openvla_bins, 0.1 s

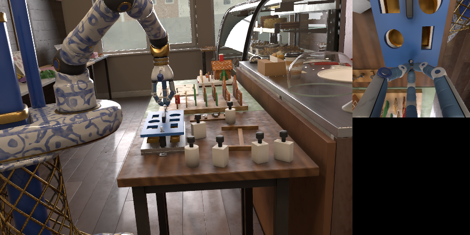R -46 -63 1310, 8 96 28, -84 -8 53, 8, tips 0 -10 147, 11 7 147, -11 7 147. Base. Camera 411, -7 -96 -27

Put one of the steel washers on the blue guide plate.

128 129 128 128 128 128 0 128 128 128 128 128 128 128 128 128 128 128 128
